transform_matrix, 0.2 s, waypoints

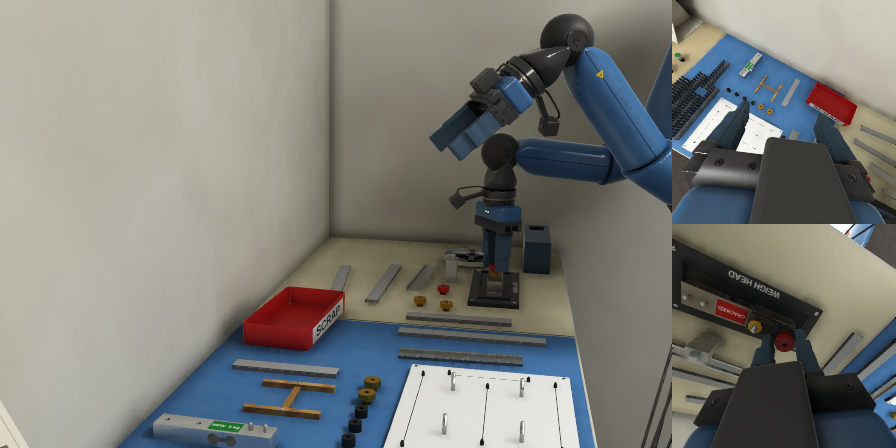R 456 -18 76, 0 0 -100, -65 76 0, 31. L 479 409 362, 68 33 -66, 43 -90 0, 94. Base. Camera 268 1574 497, 31 -93 -21, -95 -31 0
right matrix: -0.760 -0.650 -0.004 0.456 -0.650 0.760 0.000 -0.018 0.003 0.002 -1.000 0.076; gripper: 0.031
left matrix: 0.594 0.435 0.677 0.479 0.286 -0.901 0.327 0.409 0.752 -0.001 -0.659 0.362; gripper: 0.094
base: 0.000 0.000 0.000

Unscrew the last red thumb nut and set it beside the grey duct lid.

right gripper: 0.000
